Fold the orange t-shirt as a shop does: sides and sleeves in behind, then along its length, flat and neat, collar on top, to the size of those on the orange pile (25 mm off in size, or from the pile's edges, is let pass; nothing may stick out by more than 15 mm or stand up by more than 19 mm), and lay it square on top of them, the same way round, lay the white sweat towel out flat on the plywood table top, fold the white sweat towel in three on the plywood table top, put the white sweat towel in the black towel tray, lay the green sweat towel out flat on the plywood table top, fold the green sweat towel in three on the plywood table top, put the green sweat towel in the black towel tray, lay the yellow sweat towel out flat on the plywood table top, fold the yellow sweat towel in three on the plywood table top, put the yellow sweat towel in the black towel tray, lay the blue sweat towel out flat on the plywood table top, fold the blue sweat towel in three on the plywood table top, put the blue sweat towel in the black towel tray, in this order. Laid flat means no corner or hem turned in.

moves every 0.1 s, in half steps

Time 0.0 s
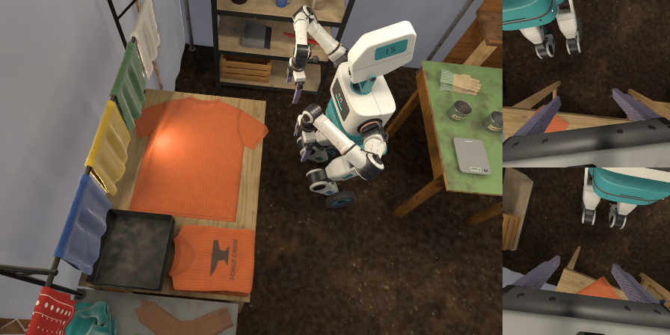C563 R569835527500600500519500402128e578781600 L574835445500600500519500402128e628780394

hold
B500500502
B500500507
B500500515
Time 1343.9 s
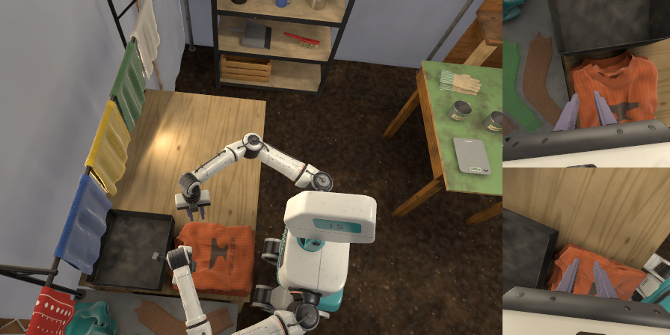C563 R461844358503599487598499518035e515790418 L457843302500600500507500600037e489787235

R471516456514506503494 L470522499500500500490
R475518460512506504500 L475522502
R480520467512506504495e485492452 L479524502501500502493
R487524479512506502500 L486526502
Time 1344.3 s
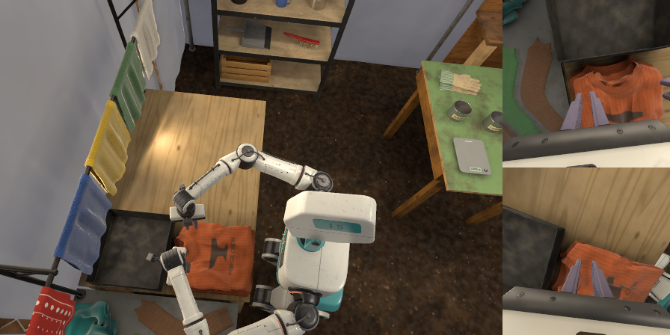C563 R456848350501600497599499513024e510788405 L452848302500600500507500600020e488789237

R493522488510504503500 L492528501
R496526495 L496530501
R499530498 L500530500
R500532500 L500532500
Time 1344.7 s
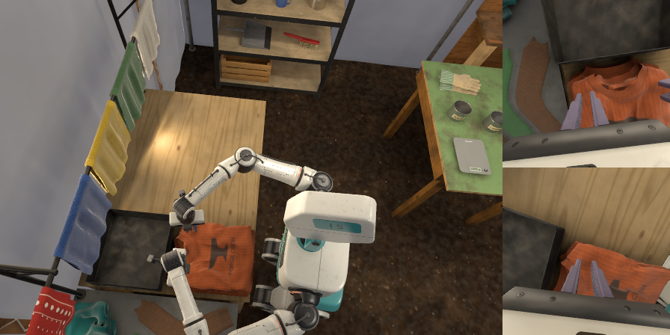C563 R456854349500600500599500512024e509790402 L451854302500600500507500600020e488792237

R500534500500502500500 L500532500
R500534500 L499530498
R500528500500500500500 L500528500
R501516502 L500516500
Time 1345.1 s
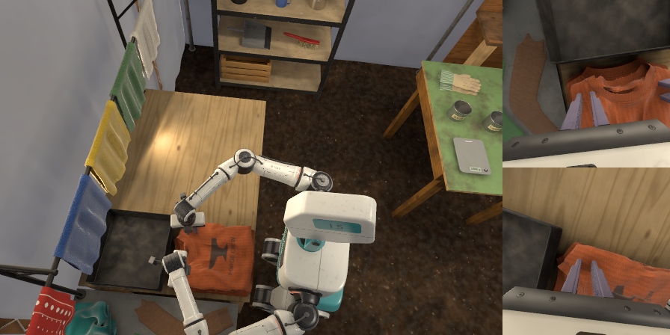C563 R456861349500600500599500512024e509794402 L451861302500600500507500600020e487795237

L500504500
R500500500
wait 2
L500502500
R500502500 L500504500
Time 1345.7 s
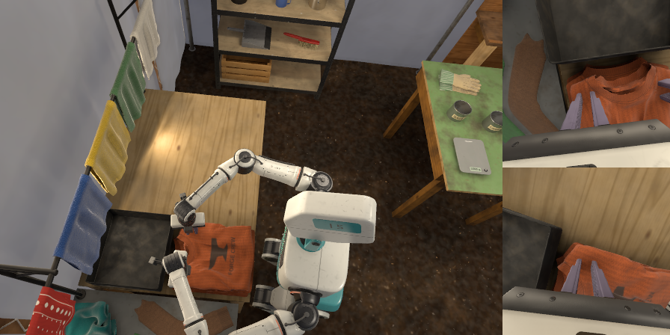C563 R456861349500600500599500511024e509794402 L451861302500600500507500600020e487795236

R500504500 L500506500
L500506500
L500506500
R500502500 L500506500
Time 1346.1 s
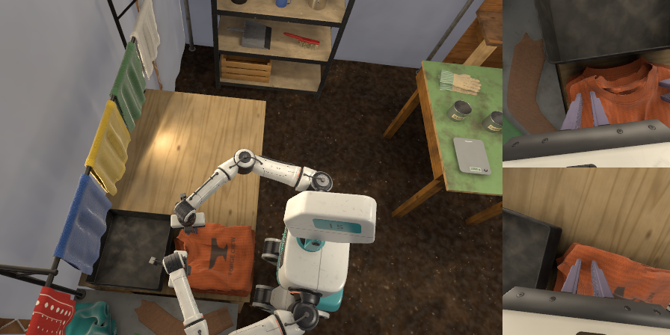C563 R456862349500600500599500512024e509795402 L451862302500600500507500600020e487796236

L500506500
R500504500 L500506500
L500506500
L500506500
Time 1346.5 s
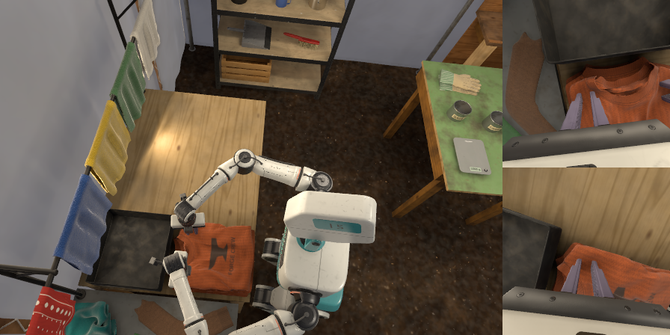C563 R456862349500600500599500511024e509795402 L451863302500600500507500600020e487796236

R498502501 L499506498
R496504501 L497506497
R496504501 L495504498
R496502501 L495504498
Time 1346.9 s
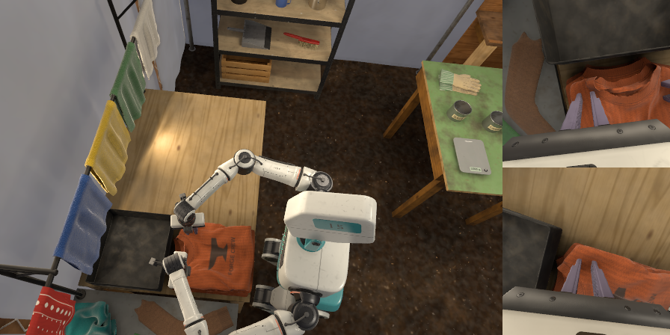C563 R455862349500600500599500511024e509795402 L450864302500600500507500600020e487797236

R494502502 L494504496
R494504502 L492504497
R494504502 L492504497
L492504497
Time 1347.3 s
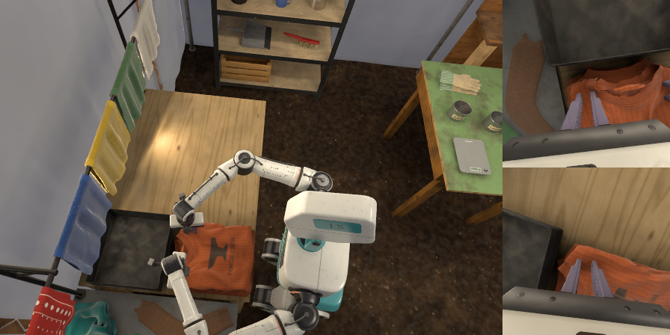C563 R454863349500600500599500512024e508795402 L449864302500600500507500600020e487797237

R494502502 L492504497
R494504502 L494504496
R494504502 L494504496
R496504501 L492504497
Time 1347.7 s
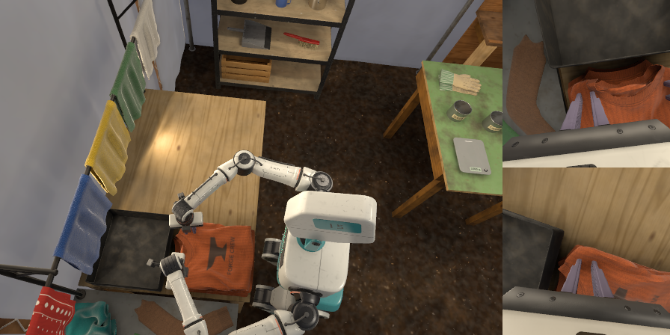C563 R454863350500600500599500511024e508796401 L448864301500600500507500600020e487797237

R496502501 L494504496
L497504497
hold
hold
hold
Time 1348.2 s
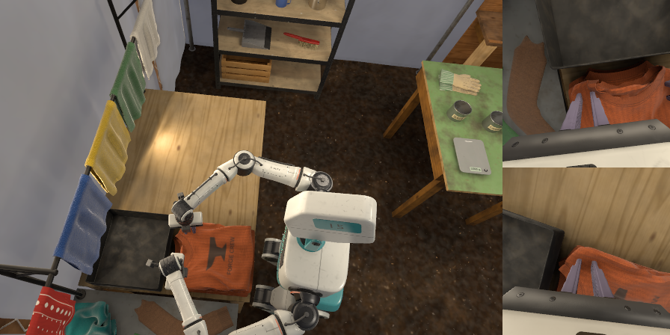C563 R453863350500600500599500511024e508796401 L448865301500600500507500600020e487797237

R498490501 L497492499
R498478501 L497480499498498501503
R499470498 L497470499
R501468497 L500464500500500500500
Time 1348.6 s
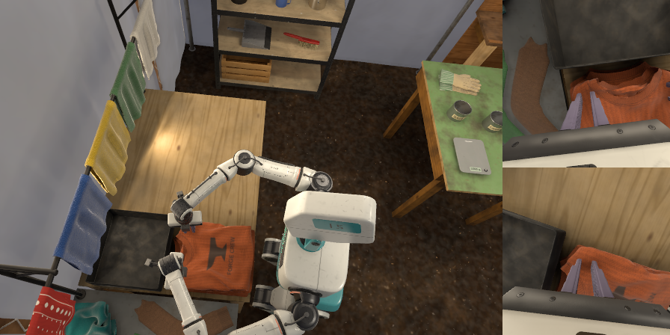C563 R453859350500600500599500511024e508794401 L447861301500600500506500600020e487795237

R500468500 L501464502
R500468500500500500503 L501464502500500500506
R501472502 L501464502
R503474501496500500507 L504464500500500500511
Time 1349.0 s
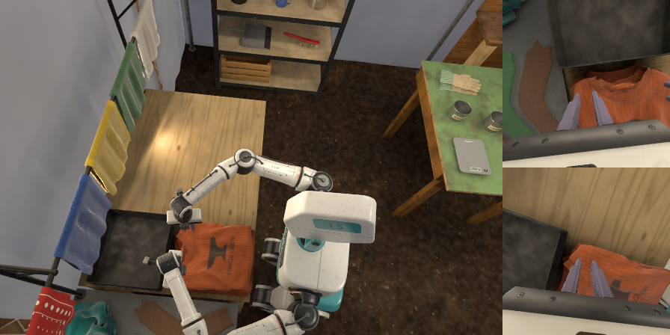C563 R453853350500600500599500512024e509791401 L448853301500600500506500600029e487792237

R507476508491500499500 L512466502
R513476516491500499506 L523468504499500498513
R521476524488500498500 L533468506
R526478528488500498506e522494556 L541470505500500500512
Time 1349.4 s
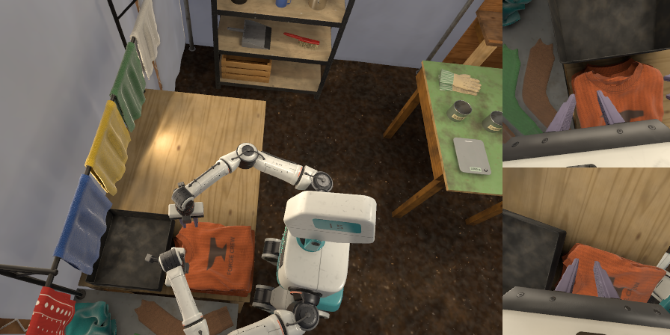C563 R456847353501600493599500512037e511790408 L452846302500600500506500600053e488789237

R529482536488500498500e527496560 L550472506
R532484537488500498506e528500560 L552470507500500500513
R535488538486500497500 L549472510
R535492538486500497510 L546474512499500498511
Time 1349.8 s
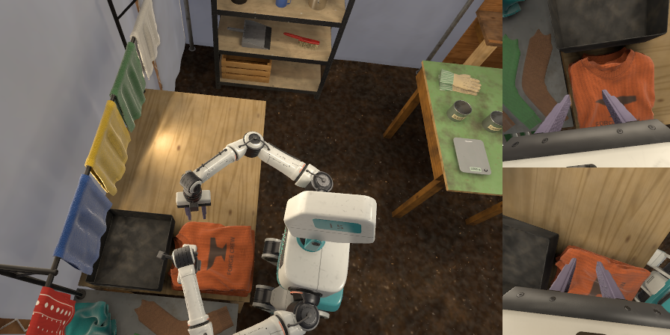C563 R463844361501599483599501511049e517790421 L463839303499600500506500600078e489786234

R531496535488502496500 L541476511
R530498531488504498510 L534476510500500500510
R530500531487504499500 L530478510
R530500531487504499510 L527478513501500502509
